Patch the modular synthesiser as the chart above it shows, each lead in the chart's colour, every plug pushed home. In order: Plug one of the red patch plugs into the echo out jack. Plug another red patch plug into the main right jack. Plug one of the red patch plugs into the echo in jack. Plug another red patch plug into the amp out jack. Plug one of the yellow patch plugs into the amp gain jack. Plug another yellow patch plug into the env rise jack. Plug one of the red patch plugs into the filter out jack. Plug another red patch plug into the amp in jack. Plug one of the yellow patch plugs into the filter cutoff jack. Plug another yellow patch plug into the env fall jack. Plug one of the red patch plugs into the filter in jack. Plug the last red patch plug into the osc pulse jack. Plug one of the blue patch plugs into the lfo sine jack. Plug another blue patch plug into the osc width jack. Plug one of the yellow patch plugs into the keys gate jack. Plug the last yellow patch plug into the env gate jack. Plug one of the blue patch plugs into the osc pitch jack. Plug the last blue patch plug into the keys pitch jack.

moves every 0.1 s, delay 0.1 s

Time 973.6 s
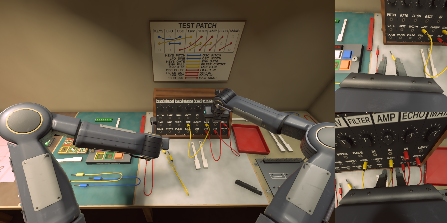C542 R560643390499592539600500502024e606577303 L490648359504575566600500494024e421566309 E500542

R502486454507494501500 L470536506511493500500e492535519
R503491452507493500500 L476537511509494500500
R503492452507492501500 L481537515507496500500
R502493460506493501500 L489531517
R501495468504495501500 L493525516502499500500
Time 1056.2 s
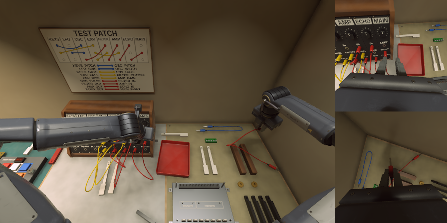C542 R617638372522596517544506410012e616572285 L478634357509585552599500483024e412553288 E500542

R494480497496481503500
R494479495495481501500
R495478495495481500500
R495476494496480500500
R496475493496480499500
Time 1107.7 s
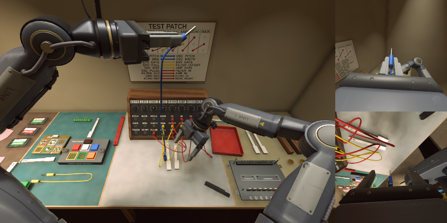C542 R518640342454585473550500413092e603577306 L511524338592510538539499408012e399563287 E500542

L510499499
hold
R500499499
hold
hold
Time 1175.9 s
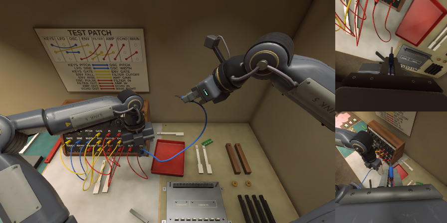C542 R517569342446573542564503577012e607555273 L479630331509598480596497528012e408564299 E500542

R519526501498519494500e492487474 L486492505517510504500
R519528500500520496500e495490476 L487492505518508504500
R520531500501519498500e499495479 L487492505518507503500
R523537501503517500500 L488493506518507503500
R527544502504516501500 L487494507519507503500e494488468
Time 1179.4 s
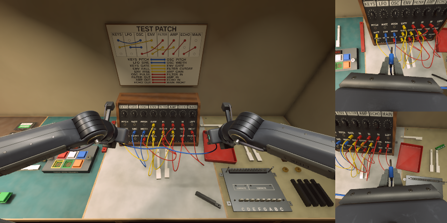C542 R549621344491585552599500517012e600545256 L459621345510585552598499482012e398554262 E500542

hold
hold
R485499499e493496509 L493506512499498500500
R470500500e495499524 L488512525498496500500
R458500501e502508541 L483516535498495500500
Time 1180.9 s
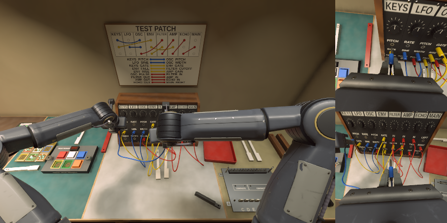C542 R499622345491585552598500518012e580554301 L442648380500589545600500500012e395575294 E500542

R501499499
hold
hold
hold
R502499499 L502498499
R502499500
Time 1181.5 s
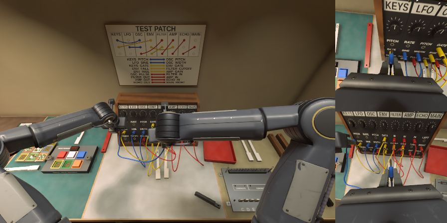C542 R498622345490585552598500518012e579554302 L442648380500589545600500500012e395575295 E500542

hold
hold
hold
L500502504
L500504509501500501500
L501506511
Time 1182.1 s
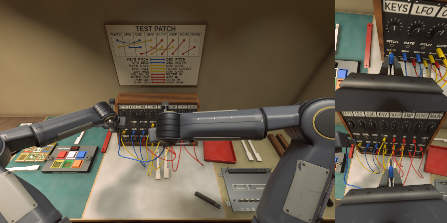C542 R499622346490585552598500518012e579554302 L442649382500589545600500500012e395575296 E500542

L501505509
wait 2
L501499499
hold
L501500500
L501503506
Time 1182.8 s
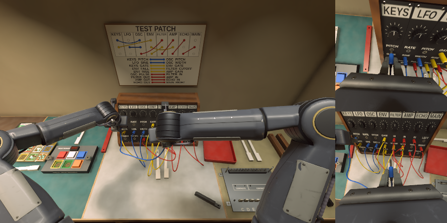C542 R499622346490585552598500518012e579554302 L442651385499589546600501500012e396578299 E500542

L501507513e501514512
L501510517
L501510517
L501507513
L500505509
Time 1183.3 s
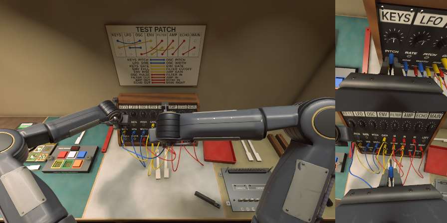C542 R499622346490585552598500518012e579554303 L442653391499589545600501500012e397582304 E500542

L500503505
L500501501
L501501500
hold
hold
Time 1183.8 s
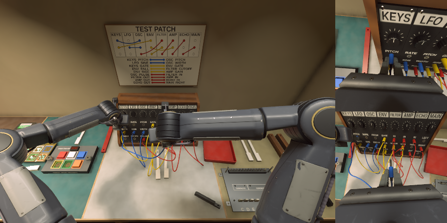C542 R499623346490585552598500518012e579554302 L442653389499589545600501500012e397582303 E500542

L501501501501500499512
hold
hold
hold
hold
hold
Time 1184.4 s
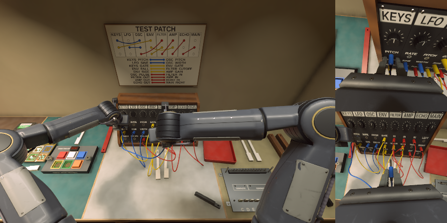C542 R499623346490585552598500518012e579554302 L442654390500589546600500500024e396582302 E500542

R499499500 L501496497
R492501510499501499500 L501483491
R484502521497503499500 L499470483
R476503530496504499500 L494462474501501500500
R472504535496505500500e467523530 L488464466501502500500
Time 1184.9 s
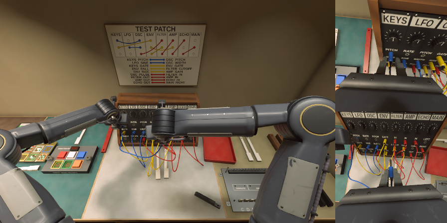C542 R495623350492586550599500516012e575556306 L442647386500589546600500500024e396578299 E500542

R470504538496505500500 L479472459502504501500
R470504539495505500500 L471483456502505500500e483482445
R470503538496505500500 L467491456502506500500e484487442
R470506539496505500500 L465495455502506500500e487490439
R471513535496505500500 L465496455503506500500e490494437
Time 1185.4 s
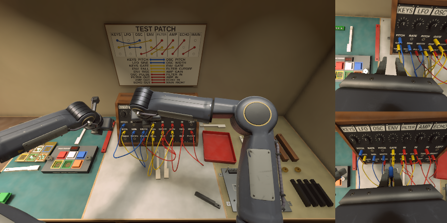C542 R480625370497590542600500507012e556568319 L431635367503587549600500494024e389566273 E500542

R475521526496504500500 L467496457503506499500
R485533509498503500500 L472496463502506499500
R494541496 L477497469502504500500
R500537497 L488497482501502500500
R501528505
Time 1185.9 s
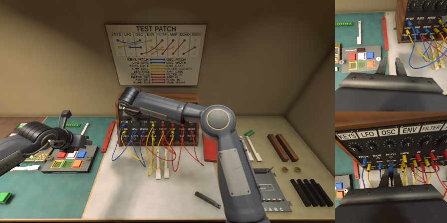C542 R469639380501593537600499500012e541580325 L415634347508585553599500484024e386566243 E500542

R501515506
R501505502
hold
hold
hold
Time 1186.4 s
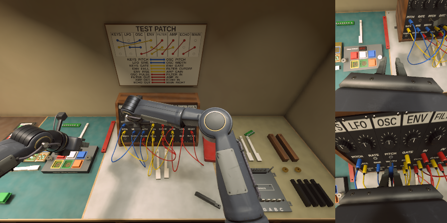C542 R469647382500593537600500500012e540584327 L414633345509585553599500483024e385567241 E500542

hold
hold
hold
R502502504
R502505508
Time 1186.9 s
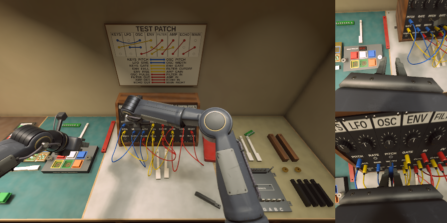C542 R469647382500593537600500500012e540584327 L414633345509585552599500483024e385567241 E500542

R502506510
R501505508
R501502505
hold
hold
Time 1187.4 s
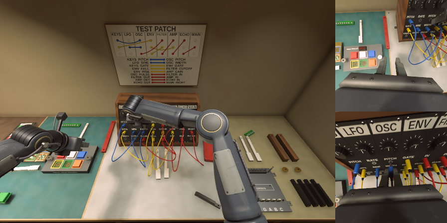C542 R470650386500593537600500500012e539586328 L414633345509585553599500483024e385567241 E500542

hold
R500503507
R500507514
R500510518
R500510518
R501510518 L500500501
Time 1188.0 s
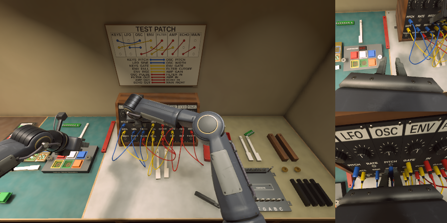C542 R469651390501593536600499500012e536589329 L413633346509585553599500483024e385567242 E500542

R501507513
R501503505
R501500501
R501500500
hold
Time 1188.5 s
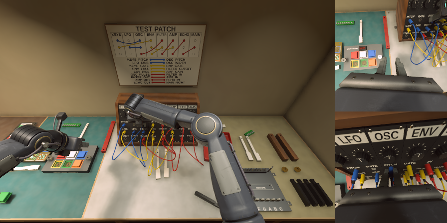C542 R469652391501593536600499500012e535590329 L413633345509585553599500483024e385567242 E500542

hold
R500500501501500501512
hold
hold
hold
hold
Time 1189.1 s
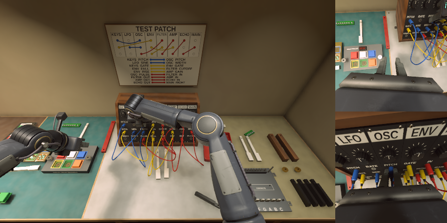C542 R469652391500593537600500500017e536590329 L413633345509585553599500483024e385567242 E500542

hold
R502496497
R503484492
R505471486
R514465479499500502500
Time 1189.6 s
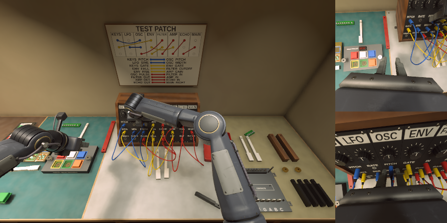C542 R470649389500593537600500500024e537588328 L414633345509585552599500483024e385567241 E500542

R525466473498502503500
R536473471495504506500
R540481471492504508500
R544485472490501508500
R544487471490497506500e554493489
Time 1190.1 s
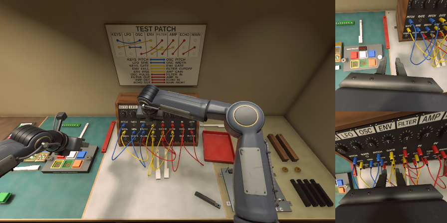C542 R485635376492595530599509496024e557575324 L413633345509585552599500483024e385567241 E500542

R545487471493492502500e551494485
R547488472496489499500
R548488473502488496500
R548489475507490495500
R547490477513494495500
